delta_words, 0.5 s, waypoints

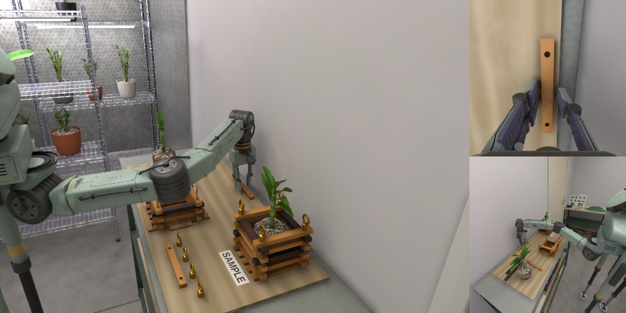R 42 598 1088, 5 100 2, 92 -6 38, 30. Base. Camera 1454, 1 41 91, 100 -2 0

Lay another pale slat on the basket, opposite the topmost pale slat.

R down 2 close 21 B500500500
